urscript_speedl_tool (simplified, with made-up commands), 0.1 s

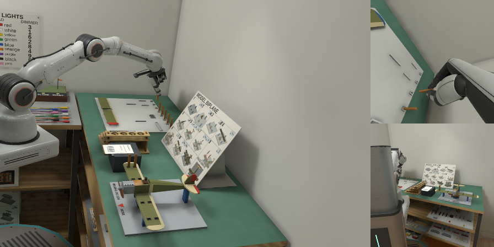R -49 684 2084, 39 89 23, -31 -11 94, 0, tips 21 55 176, 23 76 178, 9 63 90, -14 59 80, -31 59 72. Base. Camera 793, 6 38 92, 99 -16 0

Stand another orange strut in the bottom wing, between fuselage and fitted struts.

speedl(in_tool([-0.074, -0.040, -0.203, 0.11, 0.14, 0.15]), a=5)
rq_move(255)
set_thumb([0.000, 0.000, 0.000])
set_index([0.000, 0.000, 0.000])
set_middle([0.000, 0.000, 0.000])
set_ring([0.001, 0.015, -0.007])
set_little([0.000, 0.000, 0.000])
set_base([0.000, 0.000, 0.00])
